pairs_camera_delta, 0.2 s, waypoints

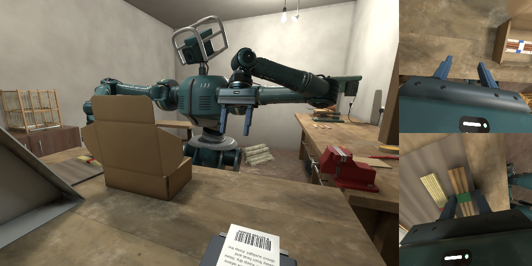R -442 98 821, 1 97 24, 54 -20 82, 43. L 102 -8 539, -14 99 -5, -87 -10 48, 59. Base. Camera 298, -1 -97 -23

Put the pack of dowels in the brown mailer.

R: position x=-1 y=+0 z=+0 grip=-9 | L: position x=+0 y=+0 z=+0
